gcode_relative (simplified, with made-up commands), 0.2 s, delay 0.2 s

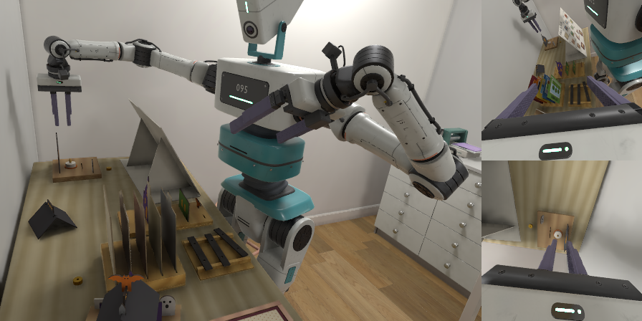R 493 -542 1035, -3 -14 -99, 96 -26 1, 26. L 323 258 1204, 9 -79 -61, -96 9 -26, 128. Base. Camera 830 729 1398, -65 -67 -36, -74 67 10

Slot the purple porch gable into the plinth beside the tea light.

T1 G91 G1 X-9.8 Y47.2 Z2.0 A1.4 B-0.4 C-0.1 S25.5
